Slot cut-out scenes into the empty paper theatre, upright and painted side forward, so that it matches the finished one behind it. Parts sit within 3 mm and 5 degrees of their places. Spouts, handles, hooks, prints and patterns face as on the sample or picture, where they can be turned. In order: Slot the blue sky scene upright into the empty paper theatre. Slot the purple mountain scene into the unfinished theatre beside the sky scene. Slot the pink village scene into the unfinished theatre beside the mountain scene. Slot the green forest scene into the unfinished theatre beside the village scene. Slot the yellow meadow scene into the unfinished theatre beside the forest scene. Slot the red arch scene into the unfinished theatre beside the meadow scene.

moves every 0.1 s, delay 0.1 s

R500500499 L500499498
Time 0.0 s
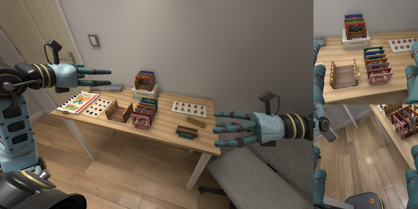C540 R546569306413539531546537581112t519434631i519566631m481566631r481434631e595603237 L442547351541536584590499457112t519566631i519434631m481434631r481566631e401598284 E523540

R500497499 L500496498
R500490499e500491501 L501490499e500490500
R500482498e500482500 L501482499e500483500
R501478498e500478499 L501479499e501479498
R501482498e500482499 L500482498e501483499
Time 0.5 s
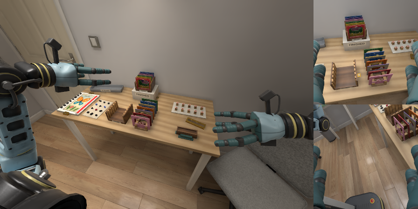C540 R546568306413539531546537581112t519434631i519566631m481566631r481434631e595603237 L442547351541536584590499456112t519566631i519434631m481434631r481566631e400597284 E523540

hold
hold
hold
hold
hold
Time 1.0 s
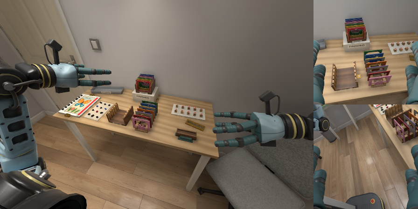C540 R547569306413539531546537581112t519434631i519566631m481566631r481434631e595603237 L442547351541536584590499456112t519566631i519434631m481434631r481566631e401598284 E523540

hold
B502502504
B508508514
B515515528
B521522541
B526529552
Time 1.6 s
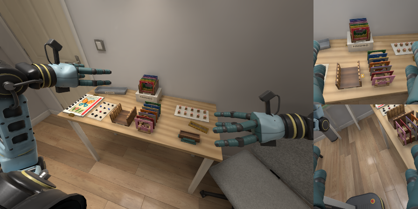C540 R546569307413538532546537581112t519434631i519566631m481566631r481434631e593603242 L442546352541536584590499457112t519566631i519434631m481434631r481566631e398598286 E523540

B531535561
B535539568
B537542573
B538544577
B538544577
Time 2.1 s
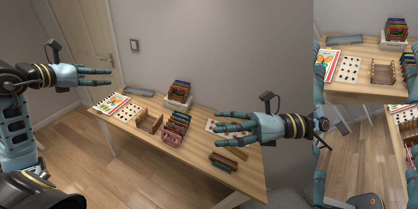C540 R546569307413539531546537581112t519434631i519566631m481566631r481434631e593603243 L442547351541536584590499457112t519566631i519434631m481434631r481566631e397598284 E523540

B537542575
B535540570
B532536564
B528531555
B523525545
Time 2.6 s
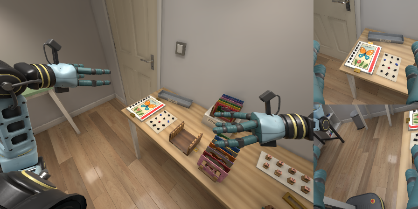C540 R546569306413539531546537581112t519434631i519566631m481566631r481434631e595603240 L442547351541536584590499456112t519566631i519434631m481434631r481566631e399598283 E523540

B517518533
B510510520
hold
hold
hold
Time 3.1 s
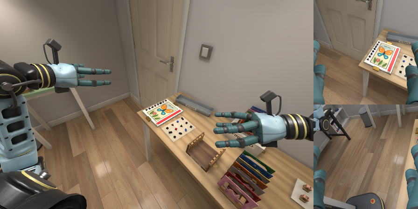C540 R547569306413539531546537581112t519434631i519566631m481566631r481434631e596603235 L442547351541536584590499456112t519566631i519434631m481434631r481566631e401598283 E523540

hold
hold
hold
hold
hold
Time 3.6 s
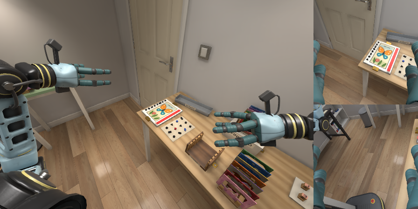C540 R547569306413539531546537581112t519434631i519566631m481566631r481434631e596603237 L442547351541536584590499456112t519566631i519434631m481434631r481566631e401598284 E523540

hold
hold
hold
E496501
E477505
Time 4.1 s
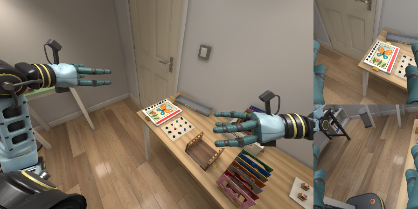C540 R547569306413539531546537581112t519434631i519566631m481566631r481434631e595603237 L442547351541536584590499457112t519566631i519434631m481434631r481566631e401598284 E523540

E446511
E411518
E385523
E372526
E377525
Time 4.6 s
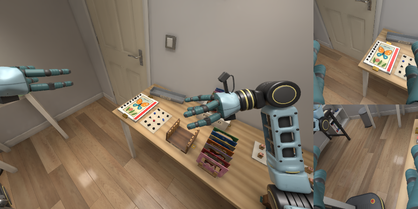C545 R508567320408539491507537593112t519434631i519566631m481566631r481434631e582601279 L395545316501536593600499500112t519566631i519434631m481434631r481566631e386596237 E497545

E399521
E434513
hold
hold
hold
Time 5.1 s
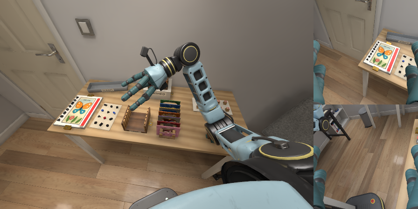C549 R476565319417539459474537589112t519434631i519566631m481566631r481434631e560600306 L371543275468536588594499535112t519566631i519434631m481434631r481566631e391594198 E477549

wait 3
Rt500503500i500497500m500497500r500503500
R502500501t500512500i500488500m500488500r500512500
R505501503501501499500t500512500
R508503506502501498500t500511500i500489500m500489500r500511500
R512506511503502496500t500511499i500490499m500490499r500510499
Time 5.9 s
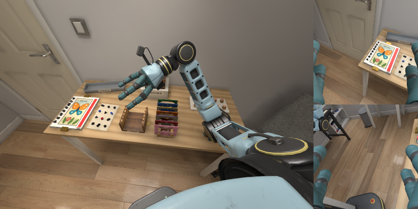C549 R476566320418540460474537589091t519447631i519554632m481554632r481446632e560599307 L371544274467536587593499535112t519566631i519434631m481434631r481566631e391594197 E476549

R516509517504502494500t500511500i500489500m500489500r500511500
R521513524505503492500t500511500i500489500m500489500r500511500
R525517529506504490500t500512500i500488500m500488500r500512500
R529520533508505489500t500512500i500489500m500489500r500511500
R532524536509505487500t500512500i500489500m500489500r500511500e525485505
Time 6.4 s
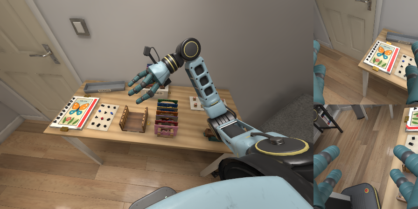C549 R485572330422552467482533593056t519465631i519538631m481538631r481462631e566596308 L371543274467536587593499535112t519566631i519434631m481434631r481566631e391594197 E476549

R533527537509505486500t500512500i500488500m500488500r500512500e530481505
R532529537509506486500t500512500i500488500m500488500r500512500
R531530535510506486500t500513500i500487500m500487500r500513500
R529531533510506486500t500512500i500487500m500487500r500513500
R527532530510506485500t500506500i500488500m500488500r500512500
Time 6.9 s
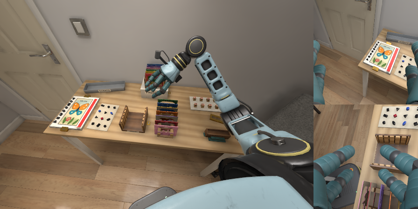C549 R499585347432571481496522597019t519485631i519520632m481520632r481480632e577590309 L371543274467536587593499535112t519566631i519434631m481434631r481566631e391594197 E476549

R524533527510506485500t500504500i500494500m500494500r500506500
R521534525510506486500t500502499i500497499m500497499r500502499
R519535522509505486500t500505498i500493497m500493497r500507497
R517535519508505487500t500501500i500498500m500498500r500503500
R514534515508504489500t500499501
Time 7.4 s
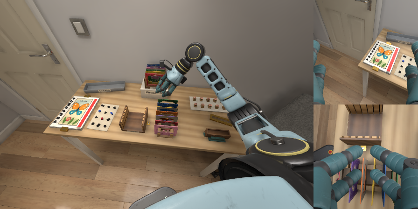C549 R507599357446584495506510599005t519490630i519511630m481511630r481489630e581588308 L371543274467536587593499535112t519566631i519434631m481434631r481566631e391594197 E476549

R511531512507504491500t500498501i500501501m500501501r500499501
R509528509505503493500
R507523506504502495500
R505519504503502497500
R504514502
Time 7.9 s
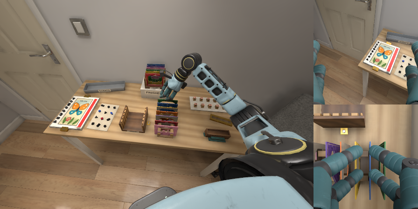C549 R512612362456590504511501599007t519489631i519512631m481512631r481488631e583589306 L371543274467536587593499535112t519566631i519434631m481434631r481566631e391594197 E476549

R502509501
R501505500
hold
hold
hold
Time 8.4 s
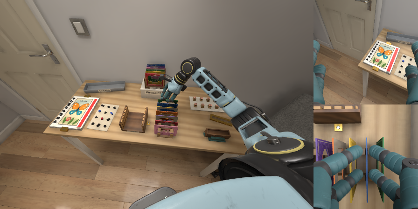C549 R512616363457590505512500599007t519489631i519512631m481512631r481488631e584590305 L371543274467536587593499535112t519566631i519434631m481434631r481566631e391594197 E476549

hold
hold
R501499499
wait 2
R502501499
R502503499500499499500
R502506500
R501509500
R501512500
R501514499
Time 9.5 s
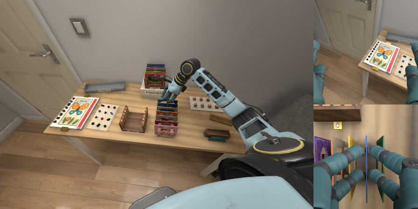C549 R513618363458591505512500599007t519489631i519512631m481512631r481488631e584591304 L371543274467536587593499536112t519566631i519434631m481434631r481566631e391594197 E476549

R501514499
R501514499
R501511500
R501508500
R501504499
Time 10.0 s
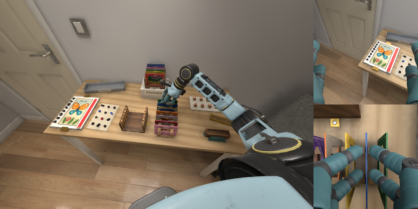C549 R513624363458591505512500599007t519489631i519512631m481512631r481488631e584592303 L371543274467536587593499535112t519566631i519434631m481434631r481566631e391594197 E476549

hold
hold
hold
R500500500t500505500i500495500m500495500r500505500
R499500500
R499499499t500505500i500495500m500495500r500505500
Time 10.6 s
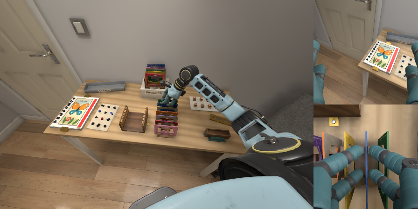C549 R513625363458591505512500599003t519491631i519510631m481510631r481490631e584592303 L371543274467536587593499536112t519566631i519434631m481434631r481566631e391594197 E476549

R500497499t500501500i500499500m500499500r500501500
R500493499t500503498i500495497m500494497r500506497
R501487499t500507496i500489494m500489494r500511494
R501476499t500510495i500485492m500484492r500516492
R501466499t500503499i500495498m500494497r500506497
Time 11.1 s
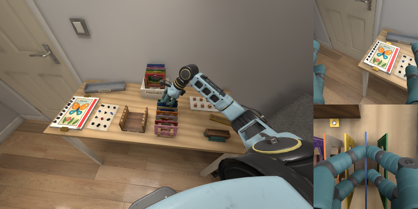C549 R513621363458591505512500599000t519495630i519506630m481507631r481493631e584591304 L371543274467536587593499536112t519566631i519434631m481434631r481566631e391594197 E476549

R500458500t500501499i500498499m500497498r500503498
R498454500t500500499
R490454500t500501499
R479457500
R462465499i500498499m500496499r500504499
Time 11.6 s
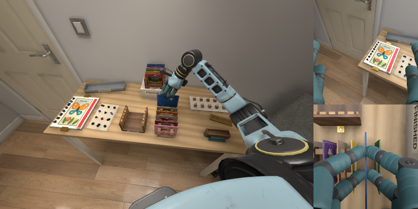C549 R511604363458591505512500599000t519493630i519507630m481508630r481492630e579586310 L371543274467536587593499536112t519566631i519434631m481434631r481566631e391594197 E476549

R446475497500500501500
R434486493500500502500
R429496491500500503500
R429505492
R434512496501500503500i500497499
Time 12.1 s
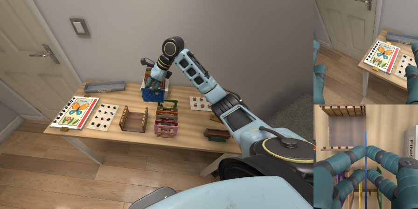C549 R483597362457590504511501599000t519493630i519507630m481508631r481492631e559584318 L371543274467536587593499536112t519566631i519434631m481434631r481566631e391594197 E476549

R447517499501500503500t500503500
R462519501501500503500
R479518501
R491514500501501502500t500502499
hold
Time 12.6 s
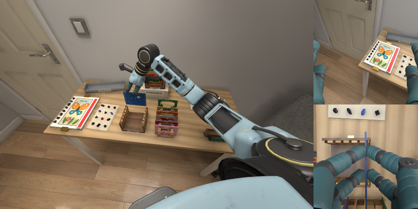C549 R467603362454589505511500599000t519494631i519507630m481508631r481492631e549585318 L371544274467536587593499536112t519566631i519434631m481434631r481566631e391594197 E476549

hold
R502501500500500501500
hold
hold
hold
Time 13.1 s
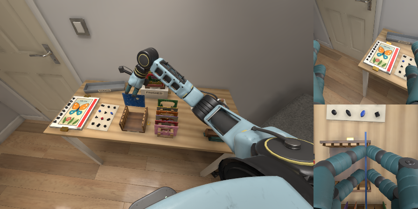C549 R466605362453588505512500599000t519494631i519507630m481508631r481492631e549586317 L371543274467536587593499536112t519566631i519434631m481434631r481566631e391594197 E476549

R501499499
hold
R503502499500500501500
R505506500
R506508500
R506509499500500501500
R504508499
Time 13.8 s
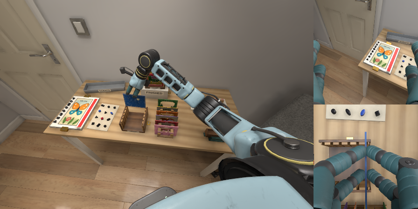C549 R467607362452588505512501599000t519494631i519507630m481508631r481492631e550588316 L371543274467536587593499535112t519566631i519434631m481434631r481566631e391594197 E476549

R503508499
R501511499500500499500
R499514500500500498500
R497518500500500497500
R497521500500500497500
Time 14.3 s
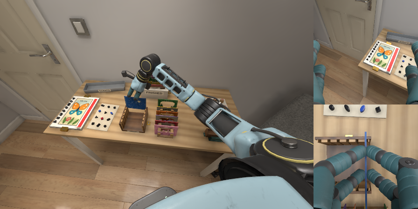C549 R468612362453588505512500599000t519494631i519507630m481508631r481492631e550589315 L371543274467536587593499536112t519566631i519434631m481434631r481566631e391594197 E476549

R497523499500500497500
R499523499
R500520499500500499500
R501516499
R501510499
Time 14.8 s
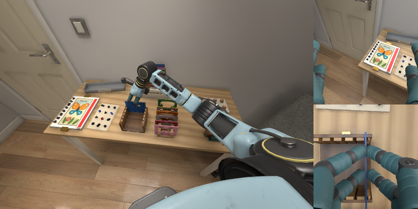C549 R466622362456590505512500599000t519494631i519507630m481508631r481492631e549591314 L371543274467536587593499536112t519566631i519434631m481434631r481566631e391594197 E476549

hold
R501501500
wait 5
R502499500
hold
hold
hold
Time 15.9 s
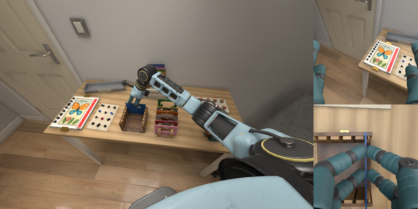C549 R467623363456590505512500599000t519494631i519507630m481508631r481492631e549592314 L371543274467536587593499536112t519566631i519434631m481434631r481566631e391594197 E476549

R501500499
R501500498t500500499i500498499m500497499r500503499
Rt500497500i500501500m500501500r500499500
R501498497t500495500i500504500m500503500r500497500
R501494498t500496501i500504501m500504500r500496500
R503488498
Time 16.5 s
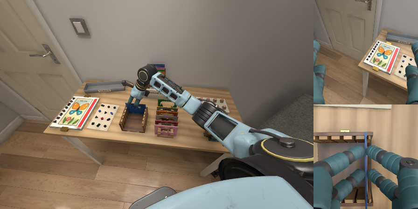C549 R467623362456590505512500599004t519490631i519510631m481510631r481490631e549592313 L371543274467536587593499535112t519566631i519434631m481434631r481566631e391594197 E476549

R510482498500500499500m500501500
R520478497500500498500i500501500
R535480492499500495500e524494504
R550484486499500492500
R561491478498500487500
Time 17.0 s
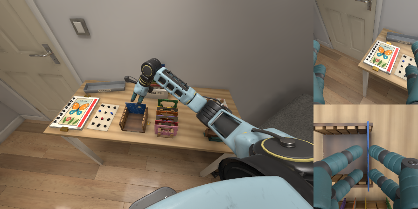C549 R479615359462592505512500599007t519489631i519511631m481512631r481488631e557590314 L371543274467536587594499535112t519566631i519434631m481434631r481566631e391594197 E476549

R567496471498499484500
R569501467497499481500e545493493
R567506465497500480500e550481495
R560510467497500480500e545476497
R550513471497500482500e536477497
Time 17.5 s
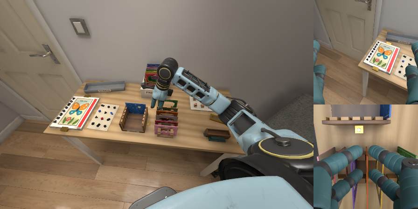C549 R505616346485599503512499599007t519489631i519511631m481511631r481488631e578585312 L371543274467536587594499535112t519566631i519434631m481434631r481566631e391595197 E476549

R535513480497500486500e521483499
R521511488498500490500e510489501
R510507494498500494500e502494502
R504503497499500497500
hold
